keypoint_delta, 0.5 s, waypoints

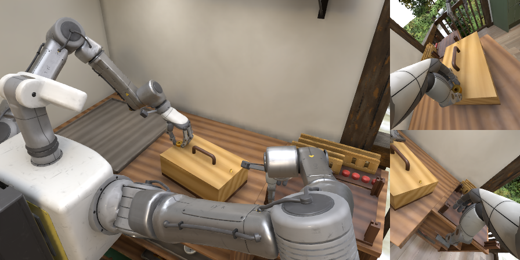R 229 690 667, 0 100 0, 41 0 91, 70, tips 12 8 134, 25 94 136, 6 94 135, -11 94 131. L -76 740 981, 0 100 1, -96 0 29, 19, tips 16 -33 134, 25 -68 135, 6 -68 135, -11 -65 131. Base. Camera 866, -1 57 82, 100 2 0

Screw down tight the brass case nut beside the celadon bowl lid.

R501501501498498494502500502t500499500m500500500r500500500 L502500501529499508471499486t501472489i498513495m500507497r500499500 B501500500
